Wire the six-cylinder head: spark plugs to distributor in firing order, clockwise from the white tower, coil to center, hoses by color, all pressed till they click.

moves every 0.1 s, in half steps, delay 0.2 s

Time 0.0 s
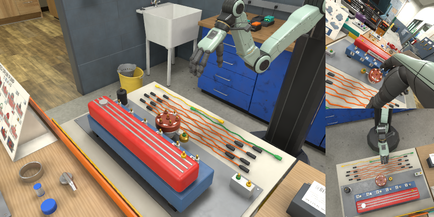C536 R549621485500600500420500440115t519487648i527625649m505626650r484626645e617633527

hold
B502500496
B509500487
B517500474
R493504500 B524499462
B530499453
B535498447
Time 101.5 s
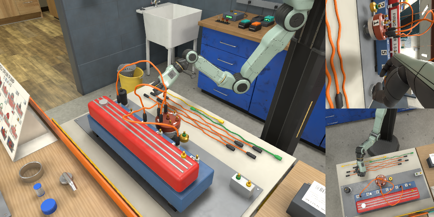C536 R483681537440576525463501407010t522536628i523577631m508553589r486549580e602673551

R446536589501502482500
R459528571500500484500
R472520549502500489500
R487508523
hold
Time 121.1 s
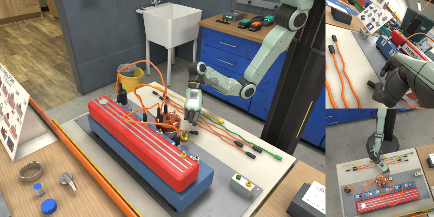C536 R537690477500600491475491404010t523536628i524578630m508552589r486548579e611677536

R492530493
R490544490
R488554489
R492552493500498500500
R498544496
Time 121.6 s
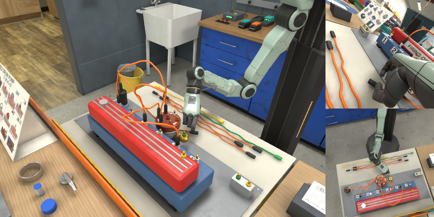C536 R535701474501600491476491403010t523536628i524578630m508552589r486548579e612678536

R498530499
R500520500t500501500i500499500
R500508500500502500500t499504500i500496500
R500502500
Ri501496501
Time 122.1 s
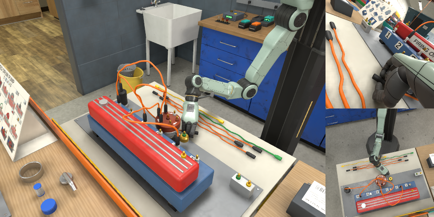C536 R535707474501600491476491403007t522538628i524575630m508552589r486548579e614679536

Ri500496500
Rt500501500i500495500
Rt500498500i500499499
Rt501502498i501496498m500500498r500500498
Rt501507497i501493496m500500496r500500496
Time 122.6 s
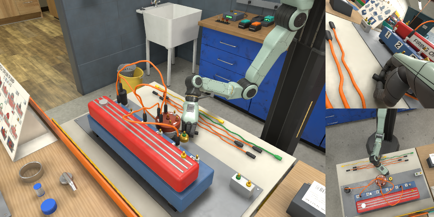C536 R535707474501600491475491403004t522539628i524572631m508552589r486548579e614679536

Rt501509496i501492496
R500498500t501510496i501491496m500500496r500500496
R500486500500502500500m500500496r500500497
R502476501500508500500m500500496r500500497
R505480503504522498500m500500496r500501497
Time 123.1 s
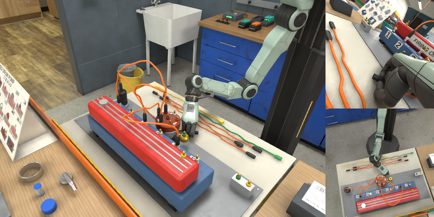C536 R535706474501600491475491404002t522540628i524570630m508552584r486548574e614679536

R509490505506538497500m500500496r500501497
R510496506506544497500
R510500506506544497500m500500497r500501497
R509508505506542497500
R509514505506538497500m500501498r500501498
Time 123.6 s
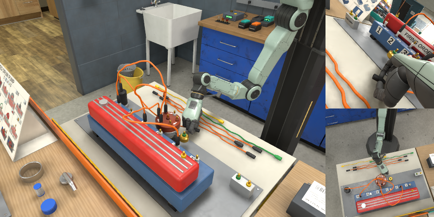C536 R537703476502600495441497419002t522540628i524570630m508552578r486550569e621682536

R505516503504522498500
R502516501499506497500t501507497i501493497r500501499
R499514502489500487500t500502499i500498499r500501500
R499510502477500475500t500499500i500501500m500499501r500499501
R497506501472500472500r500499501
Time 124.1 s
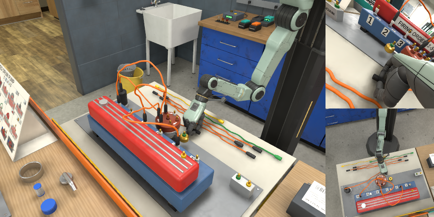C536 R538707476507600494430500428003t522540628i524570630m508553576r486551568e625683537

R498508503474500473500t500499500i500501500
R499506502482500483500
R500506500
hold
hold
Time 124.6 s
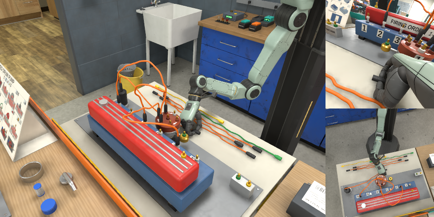C536 R539707476524594476430500428004t522539627i524572630m508552577r486550569e620682539

hold
R500504500t501504500i501496499m500500512r500498511
Rt502517493i503485492m500500509r500499508
R501504498t504527486i505476485m500501503r500500503
R501504498t504529483i505474482m500500496r500500497
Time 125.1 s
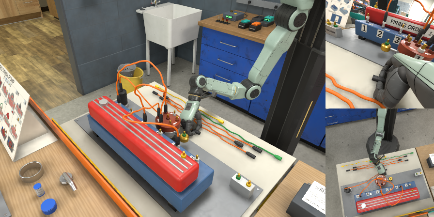C536 R539707476525594476430500428002t522540627i525570630m508552586r486548576e620682539

Rt504529483i505473482m500500496r500500497
Rm500500496r500501497
Rm500500496r500501497
Rt505529482r500501497
R500502500m500500497r500501497
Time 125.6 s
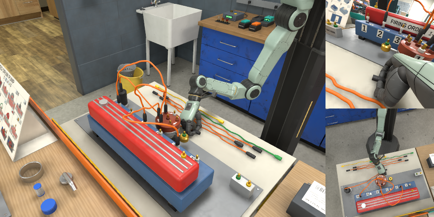C536 R539707476525594476430500428000t522542627i525570629m508553580r486550572e620682539

R500486500
R500464500
R500430500502498504500m500502498r500501498
R498408499507496511500
R498416496515492530500
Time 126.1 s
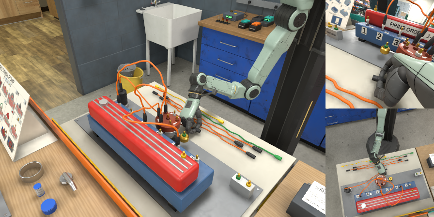C536 R539699476523594477431499428000t522542628i525570630m508553577r486551569e618681538

R497434494524486546500
R493442492527484553500
R488444489528484555500
R485448487531484555500
R485448487531484555500
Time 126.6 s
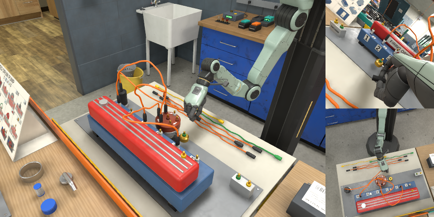C536 R534679475479598501444489418001t522542628i525570630m508555575r486552567e618680533

R485448487531484555500
R485450487531486555500
R483450486531486555500
R483450486534488554500
R485450487534488554500
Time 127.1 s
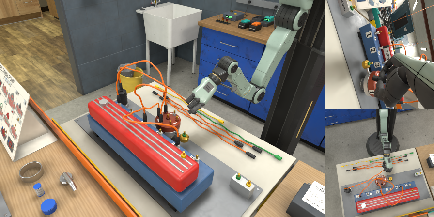C536 R528663472432571521462491408001t522542628i525570630m508555575r486552567e624681528

R480454486530488552500
R450472490522492538500
R420492495515496522500
R406508499506498510500
R414516501
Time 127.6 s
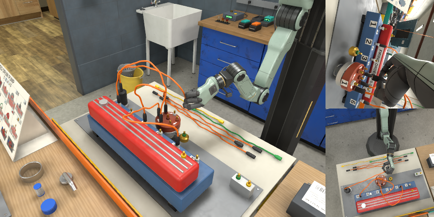C536 R513654469412538528470501405001t522542627i525570630m508555575r486552567e625681526

R439516502
R467514502
R487508499
hold
hold
